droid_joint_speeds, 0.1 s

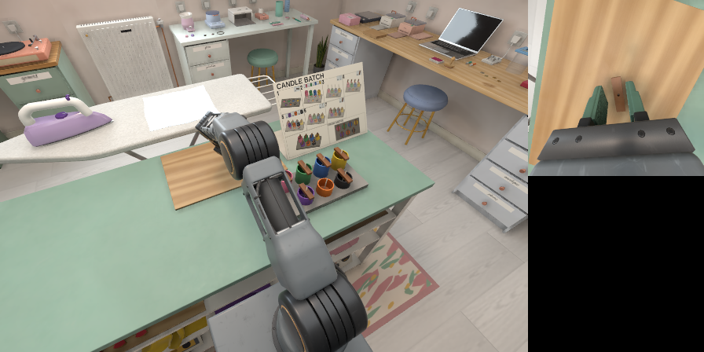R joints -1 55 66 -33 50 -98, 684 -67 64, 22 -42 -88, -88 -47 1, 31. Torso joints 461. Base. Head -26 48. Camera 11 132 687, 60 -29 -74, -44 -90 0

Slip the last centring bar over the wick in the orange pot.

[-0.01, 0.19, -0.05, -0.06, -0.11, 0.10, 0.67, -0.001, 0.000, 0.000, 0.00, 0.00, 0.00]
